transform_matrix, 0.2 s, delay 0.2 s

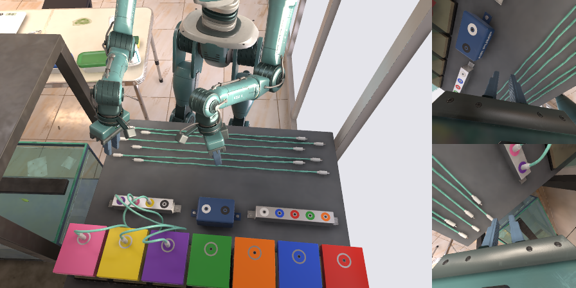R 561 -142 132, 25 -16 -96, 95 -16 27, 22. L 490 168 121, 15 20 -97, -81 -54 -24, 22. Base. Camera 897 306 881, -50 -17 -85, -31 95 -1
right matrix: 0.196 0.949 0.247 0.561 0.974 -0.159 -0.159 -0.142 -0.112 0.271 -0.956 0.132; gripper: 0.022
left matrix: 0.567 -0.809 0.154 0.490 -0.820 -0.537 0.197 0.168 -0.077 -0.238 -0.968 0.121; gripper: 0.022
base: 0.000 0.000 0.000

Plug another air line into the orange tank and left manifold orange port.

right matrix: 0.196 0.949 0.246 0.561 0.974 -0.159 -0.160 -0.141 -0.113 0.271 -0.956 0.132
left matrix: 0.574 -0.804 0.153 0.490 -0.815 -0.544 0.200 0.169 -0.078 -0.240 -0.968 0.120
base: 0.005 0.035 0.108
